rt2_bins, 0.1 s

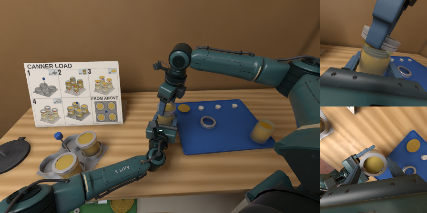R 479 -263 176, 16 10 -98, 50 -87 -1, 72. L 493 -271 112, 76 -65 0, -65 -76 0, 67. Base. Head -27 40. Camera 105 -39 546, 68 -35 -65, -46 -89 0

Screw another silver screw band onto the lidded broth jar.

0 129 128 126 121 138 128 112 128 128 128 128 128 128 123 128 128 128 128 128
